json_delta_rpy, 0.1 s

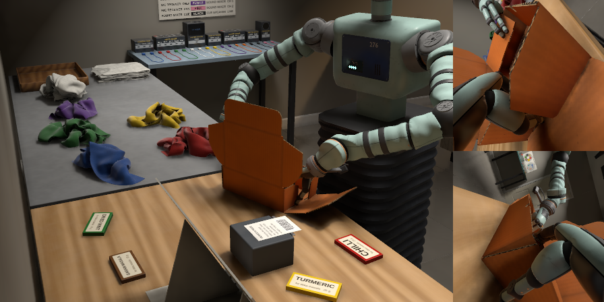R 465 -127 48, 39 38 -84, -9 92 38, 81, tips 13 -8 104, 18 89 104, 4 87 105. L 501 93 16, 35 1 -94, -18 98 -6, 0, tips 15 -24 104, 17 -34 102, 4 -34 103. Base. Camera 1447 1009 686, -57 -74 -37, -79 62 -2

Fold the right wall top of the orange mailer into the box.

{"right": {"position": {"x": 4.4, "y": -1.2, "z": 0.9}, "rotation": {"roll": -0.4, "pitch": 0.2, "yaw": 0.4}, "grip": 0.91, "thumb": {"thumb_x": 0.1, "thumb_y": 4.2, "thumb_z": 0.7}, "middle": {"middle_x": 0.0, "middle_y": -2.2, "middle_z": 0.0}}}
